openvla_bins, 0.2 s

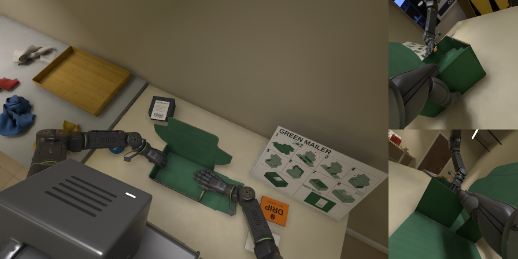R 51 262 1003, -50 22 84, -71 -66 -24, 23, tips 40 89 62, 23 121 81, 4 129 86, -15 122 82, -34 103 71. L -168 175 1053, 13 51 85, -89 -32 33, 7, tips 13 -29 103, 18 -48 104, 3 -49 104, -10 -49 101, -22 -49 91. Base. Camera 1036, 1 -46 -89

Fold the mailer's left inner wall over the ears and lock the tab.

128 128 128 128 128 128 74 128 128 128 128 128 128 128 128 128 128 128 128 128 128 128 128 130 131 127 128 128 0 129 125 126 128 130 127 129 129 128 128 128 128 128 128 128 128 128 128
